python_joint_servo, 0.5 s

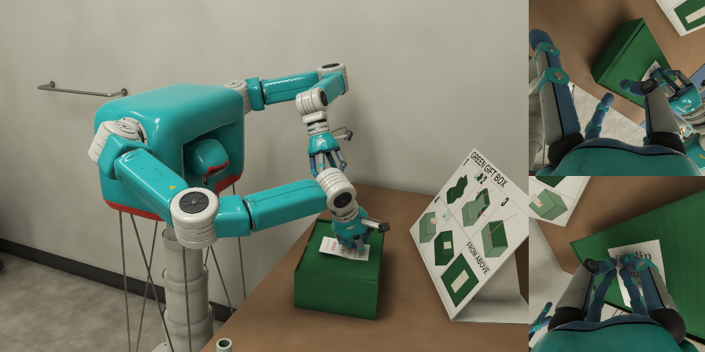R joints 68 33 -52 73 -91 68 10, 574 -60 964, 12 57 -82, -80 -43 -42, 10, tips 0 -9 123, 14 0 126, 0 15 126, -9 0 124. L joints 94 49 -75 116 -101 74 99, 452 73 1052, 37 -20 -91, 92 18 33, 17, tips 0 15 123, 93 0 112, 0 -16 123, -92 0 112. Torso joints 459. Base. Camera 848 -1068 1524, -43 83 -36, 89 46 0
right.servo_j([1.181, 0.584, -0.902, 1.281, -1.592, 1.191, 0.178])
right.gripper.move(0.010)
right.move_thumb(0.000, -0.009, 0.123)
right.move_index(0.014, 0.000, 0.126)
right.move_middle(0.000, 0.015, 0.126)
right.move_ring(-0.009, 0.000, 0.124)
left.servo_j([1.643, 0.847, -1.310, 2.023, -1.762, 1.293, 1.726])
left.gripper.move(0.017)
left.move_thumb(0.000, 0.015, 0.123)
left.move_index(0.093, 0.000, 0.112)
left.move_middle(0.000, -0.016, 0.123)
left.move_ring(-0.092, 0.000, 0.112)
torso.move(0.459)
base.move(0.000, 0.000, 0.000)

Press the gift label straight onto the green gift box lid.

right.servo_j([1.109, 0.683, -0.911, 1.520, -1.627, 1.181, 0.308])
right.gripper.move(0.016)
right.move_index(0.024, 0.000, 0.128)
right.move_middle(0.000, 0.020, 0.127)
right.move_ring(-0.009, 0.000, 0.123)
left.servo_j([1.642, 0.845, -1.310, 2.019, -1.762, 1.292, 1.724])
left.gripper.move(0.018)
left.move_thumb(0.000, 0.014, 0.123)
left.move_index(0.096, 0.000, 0.108)
left.move_ring(-0.096, 0.000, 0.108)
